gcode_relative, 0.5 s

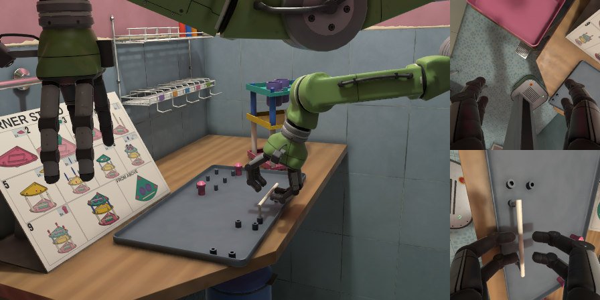R 384 -23 49, 39 12 -91, 87 26 41, 23, tips 19 -21 131, 18 19 131, -18 19 130, -18 -19 130. L 330 451 269, 0 0 -100, 71 -70 0, 126, tips 18 74 147, 18 -74 147, -18 -74 147, -18 74 147. Base. Camera -141 731 409, 63 -73 -27, -77 -64 -4

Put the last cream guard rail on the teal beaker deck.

T1 G91 G1 X0.3 Y0.1 Z-11.0 A0.0 B0.0 C0.0 S15.4
T1 M100 (thumb) 0.0 4.0 0.6
T1 M100 (index) 0.0 -1.7 0.4
T1 M100 (middle) 0.0 -1.5 0.4
T1 M100 (ring) 0.0 1.6 0.4
